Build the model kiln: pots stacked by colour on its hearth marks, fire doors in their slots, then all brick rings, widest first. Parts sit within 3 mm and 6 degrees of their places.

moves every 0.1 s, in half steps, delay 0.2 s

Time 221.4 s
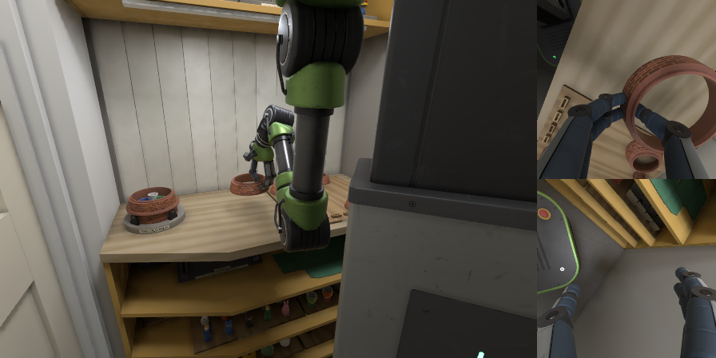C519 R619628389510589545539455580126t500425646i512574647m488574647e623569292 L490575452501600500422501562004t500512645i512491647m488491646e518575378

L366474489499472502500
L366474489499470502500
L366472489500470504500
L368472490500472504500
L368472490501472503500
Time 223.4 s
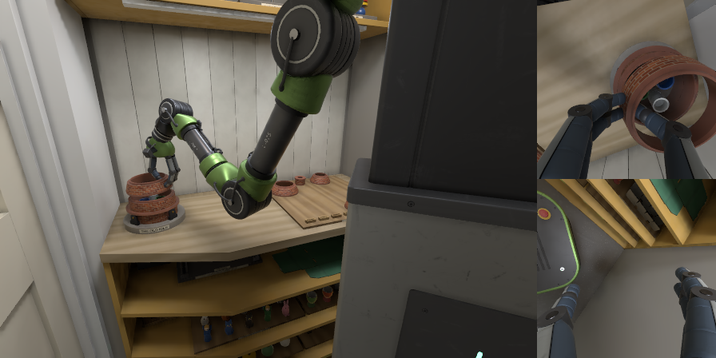C519 R619628389510589545539455580126t500425646i512574647m488574647e623569292 L415571447501600500402501521004t500512645i512491647m488491646e487564397

L503494497
hold
L502496496499500502500
hold
hold
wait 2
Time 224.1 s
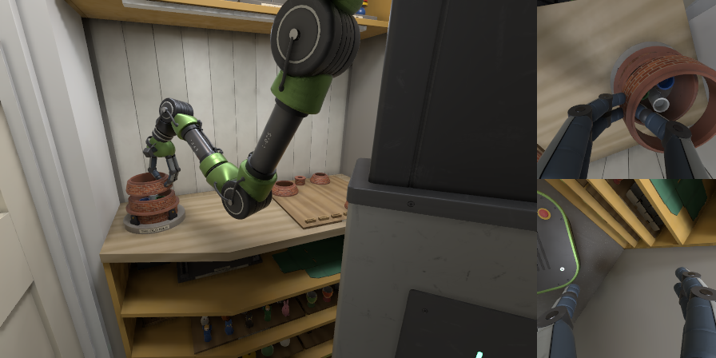C519 R619628389510589545539455580126t500425646i512574647m488574647e623569292 L415571447500600500402500521004t500512645i512491647m488491646e487564397

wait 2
L507502494501500503500
L510508491498500504500
L511514489
L510516491498502504500
L507516494
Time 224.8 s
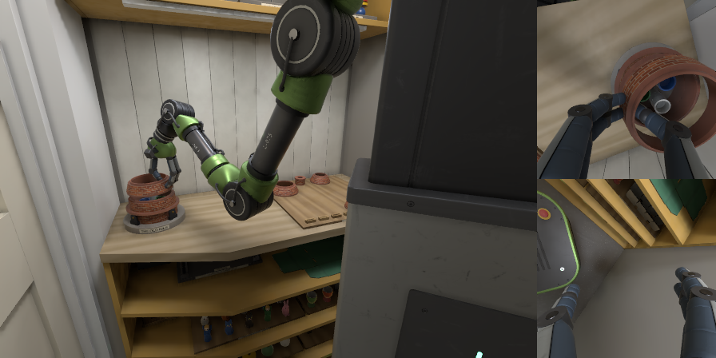C519 R619628389510589545539455580126t500425646i512574647m488574647e623569292 L416573445499600499402499521004t500512645i512491647m488491646e488565396

L503516497
L502514496
L501510498
L501504498
L501500498
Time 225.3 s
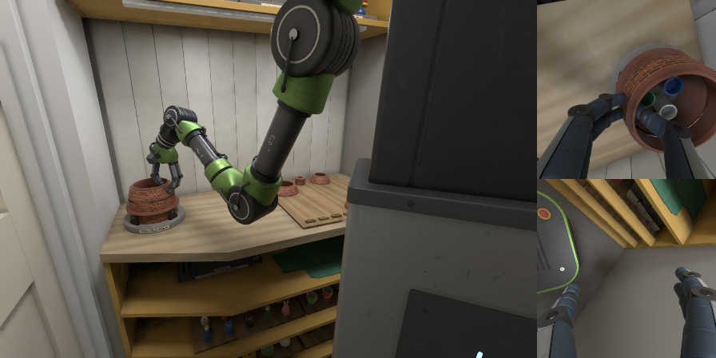C519 R619628389510589545539455580126t500425646i512574647m488574647e623569292 L417577445499600498402499522004t500512645i512491647m488491646e491566395

hold
hold
hold
L501498498t500487494i500510496m500509496
Lt500499500i500501500m500501500
Lt500501500i500499500m500499500
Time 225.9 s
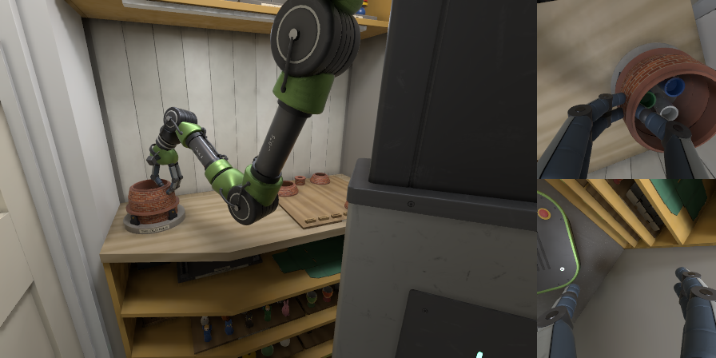C519 R619628389510589545539455580126t500425646i512574647m488574647e623569292 L416577445498600499402499522007t500514646i512490647m488490647e491567394

L501498498500500500500t500503500i500497500m500497500
Lt500503499i500496499m500496499
Lt500508500i500490500m500491500
Lt500508500i500490500m500491500
Lt500505500
L503496497
Li500499500
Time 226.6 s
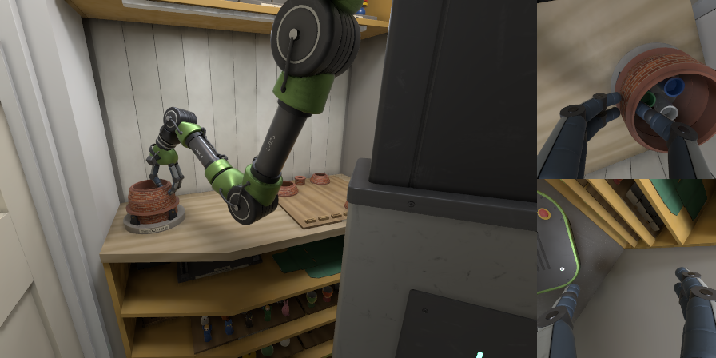C519 R619628389510589545539455580126t500425646i512574647m488574647e623569292 L416577445499600498402499522023t500522645i512481647m488482646e491566395

L501490498
L496478498
L491462501
L488448502
L500438506
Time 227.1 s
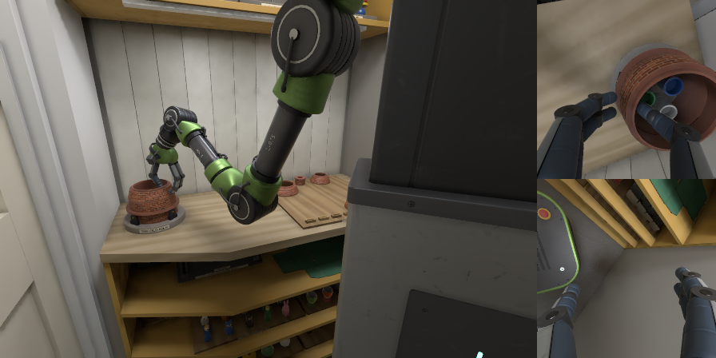C519 R619628389510589545539455580126t500425646i512574647m488574647e623569292 L416575445499600498402499522026t500522645i512479647m488479646e489566396

L521430513
L554440527
L588464544499504497500
L610494557499508493500
L621516562498510490500
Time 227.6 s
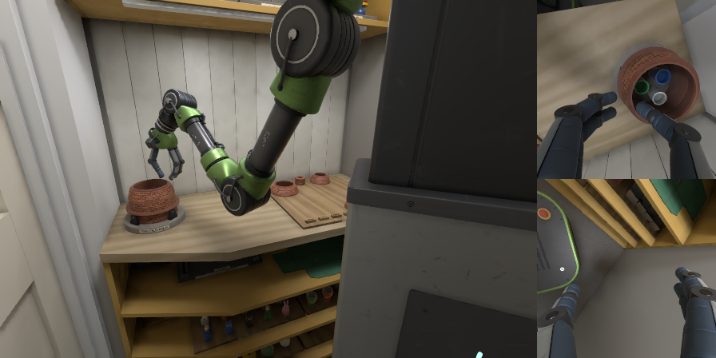C519 R619628389510589545539455580126t500425646i512574647m488574647e623569292 L420563449498600499402499522026t500522645i512479647m488479646e487563401

L621526562498512490500
L621530562498514488500
L621530562498516488500
L621530564498516488500
L621530564498514488500
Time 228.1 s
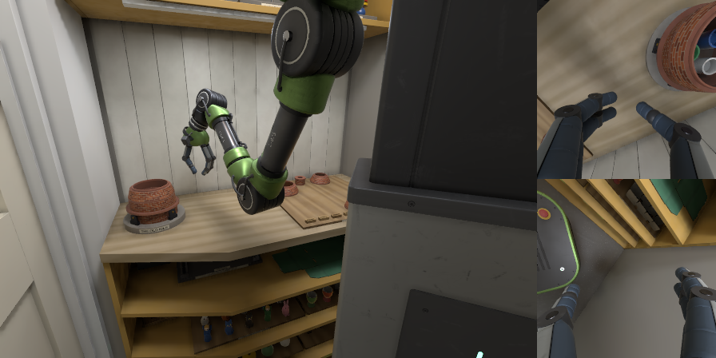C519 R619628389510589545539455580126t500425646i512574647m488574647e623569292 L446567463505600497405505530026t500522645i512479647m488479646e498565404

L621530562497514488500
L621530562497514488500
L621528562497516488500
L620528561498516488500
L620530561498514490500
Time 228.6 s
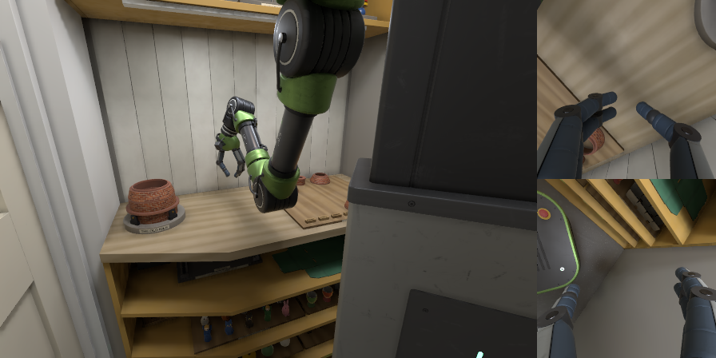C519 R619628389510589545539455580126t500425646i512574647m488574647e623569292 L472574477512599493410514540026t500522645i512479647m488479646e507566408

L620530561496514490500
L621530564496514490500
L621530564496514490500
L621530564498514490500
L616528560498512490500
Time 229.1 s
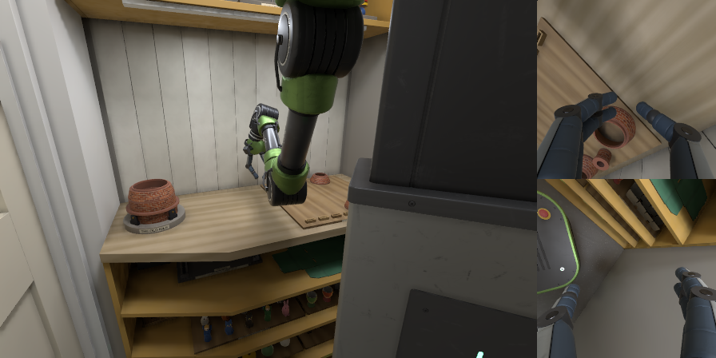C519 R619628389510589545539455580126t500425646i512574647m488574647e623569292 L501581492519597487417523550026t500522645i512479647m488479646e515563415

L609524555499508493500
L590520544500504496500
L565514532501502498500
L540508519
hold
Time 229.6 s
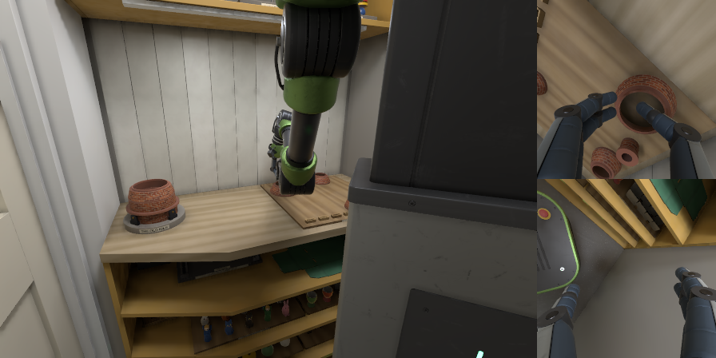C519 R619628389510589545539455580126t500425646i512574647m488574647e623569292 L522587503522596484421528555026t500522645i512479647m488479646e522559422

L506500500
hold
hold
hold
hold
L499500497
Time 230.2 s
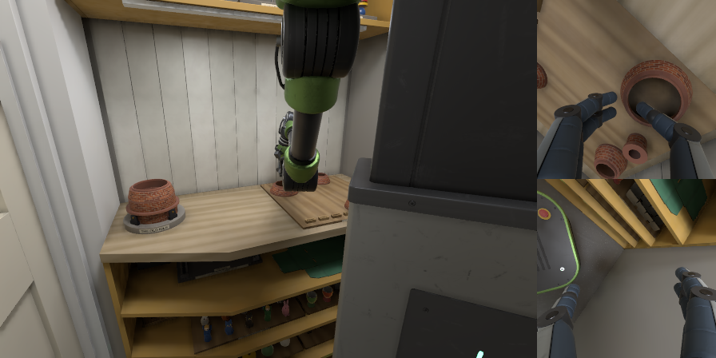C519 R619628389510589545539455580126t500425646i512574647m488574647e623569292 L526588505523596484421527555026t500522645i512479647m488479646e523558423

hold
hold
L499498497
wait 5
L505516493
L511534489
L516546487
L516544487
L514534488
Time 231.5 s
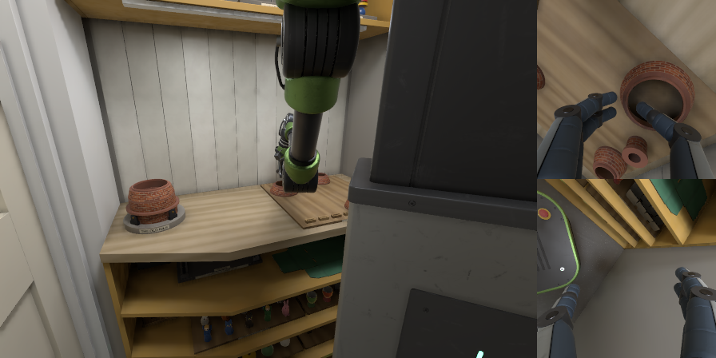C519 R619628389510589545539455580126t500425646i512574647m488574647e623569292 L526591504523596484421528555026t500522645i512479647m488479646e524560420

L510526491
L507514494
hold
hold
hold
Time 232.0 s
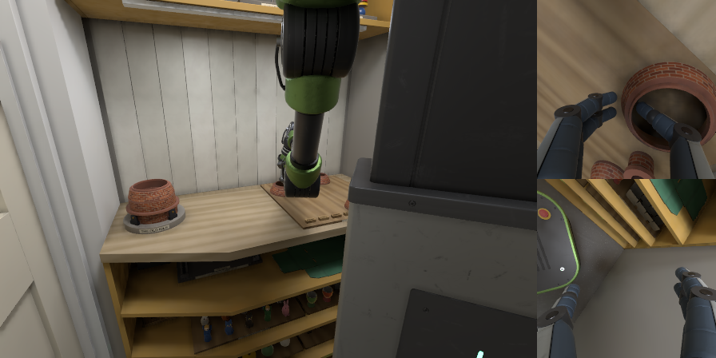C519 R619628389510589545539455580126t500425646i512574647m488574647e623569292 L529598502523596484421528555026t500522645i512479647m488479646e524561418

Lt500497501i500505500m500503501
Lt500496501m500504501
Lt500495500i500505500m500504500
Lt500494500i500506500m500506500
Lt500494500i500506500m500506500
Lt500494500i500506500
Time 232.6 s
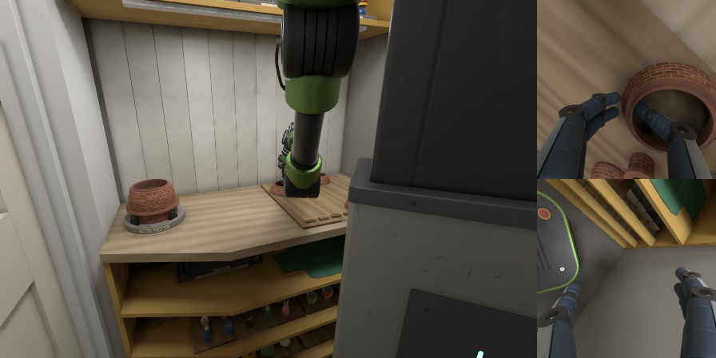C519 R619628389510589545539455580126t500425646i512574647m488574647e623569292 L529598502523596484421528555016t500517646i512484647m488483647e524561418

Lt500494500i500506500m500506500
Lt500499500i500506500m500506500
Lt500500499i500501499m500506499
Lt500493497i500505498m500505498
Lt500482492i500511495m500510495
Lt500474486i500517491m500516491
